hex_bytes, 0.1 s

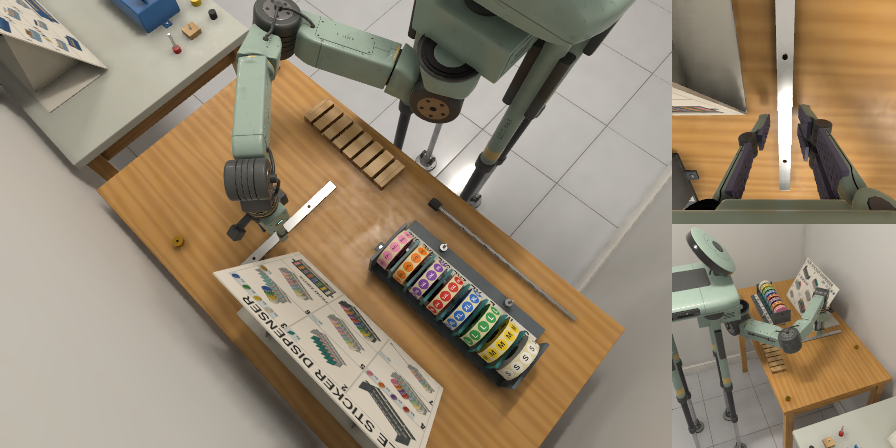R -160 848 296, 1 100 0, -71 0 70, 36. Base. Camera 904, -3 94 34, 100 3 0

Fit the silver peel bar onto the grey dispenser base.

812800890800800800B3C800800800
